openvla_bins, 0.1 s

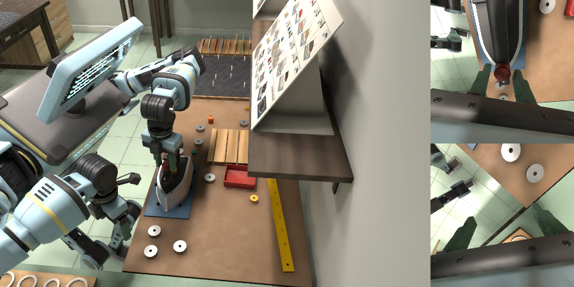R -276 223 903, 0 76 65, 76 43 -50, 97. L -151 65 1007, 1 77 64, 91 26 -32, 39. Base. Camera 862, -1 -76 -65

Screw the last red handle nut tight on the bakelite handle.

128 128 128 128 128 128 225 128 128 128 128 128 128 0 128 128 128
